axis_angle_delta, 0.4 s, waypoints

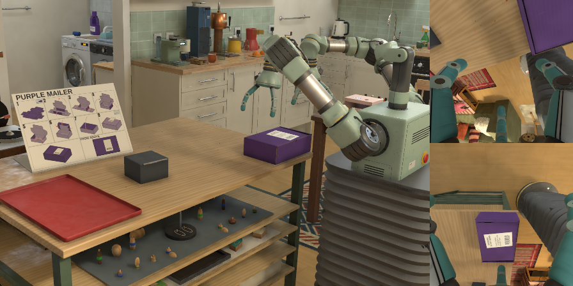R 501 -202 1091, 0 -3 -100, -86 50 -2, 142, tips 0 -108 127, 93 53 131, -93 54 130. L 464 165 1115, -1 24 -97, 7 -97 -24, 131, tips 0 73 147, 64 -37 147, -63 -36 147. Base. Camera -669 1713 1587, 63 -71 -30, -74 -67 3

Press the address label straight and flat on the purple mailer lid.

done
